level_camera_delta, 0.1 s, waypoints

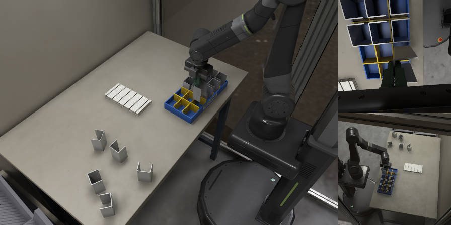R 122 820 878, 0 100 0, 78 0 -63, 2. Base. Camera 960, 0 75 66, 100 0 0

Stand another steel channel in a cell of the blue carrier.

R500560500500499500498 B500500500
